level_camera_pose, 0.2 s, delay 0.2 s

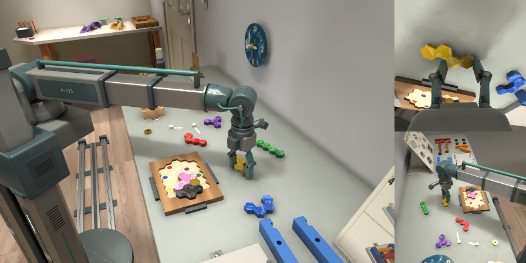R 108 561 709, 0 100 0, 65 0 -76, 56. Base. Camera 1497, -3 51 86, 100 5 0
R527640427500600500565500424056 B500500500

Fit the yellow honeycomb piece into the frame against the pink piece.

R527636427500600500565500424046
